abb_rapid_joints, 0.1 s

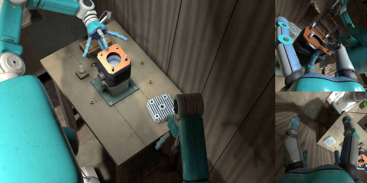R joints 88 46 -50 95 97 -113 -21, 453 -160 318, 0 0 -100, -1 100 0, 126, tips 0 -73 123, 72 0 123, 0 72 123, -72 0 123. L joints 53 86 -76 89 5 73 -117, 419 325 216, 2 -99 -12, 1 -12 99, 13, tips 0 14 123, 91 0 112, 0 -12 122, -92 0 113. Torso joints 426. Base. Camera 94 -497 1399, 26 43 -86, 89 -45 4
T_ROB_R: MoveAbsJ [87.9,45.7,-49.9,95.0,97.4,-112.5,-20.6], vmax, fine, tool0;
T_ROB_R: g_MoveTo 126.1;
T_ROB_R: Set_thumb [0.0,-72.6,123.2];
T_ROB_R: Set_index [72.4,0.0,123.3];
T_ROB_R: Set_middle [0.0,72.4,123.3];
T_ROB_R: Set_ring [-72.4,0.0,123.3];
T_ROB_L: MoveAbsJ [52.7,85.8,-75.7,89.1,5.0,73.3,-116.5], vmax, fine, tool0;
T_ROB_L: g_MoveTo 13.0;
T_ROB_L: Set_thumb [0.0,14.3,123.0];
T_ROB_L: Set_index [91.3,0.0,112.1];
T_ROB_L: Set_middle [0.0,-12.1,122.3];
T_ROB_L: Set_ring [-91.5,0.0,112.6];
Set_torso [425.8];
Set_base [0.0,0.0,0.0];

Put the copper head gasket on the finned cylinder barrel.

T_ROB_R: Set_middle [0.0,72.3,123.3];
T_ROB_L: MoveAbsJ [59.1,89.5,-77.5,92.8,-5.6,68.8,-106.1], vmax, fine, tool0;
T_ROB_L: g_MoveTo 17.7;
T_ROB_L: Set_thumb [0.0,15.6,123.1];
T_ROB_L: Set_index [95.3,0.0,108.3];
T_ROB_L: Set_middle [0.0,-15.7,123.4];
T_ROB_L: Set_ring [-94.3,0.0,109.9];
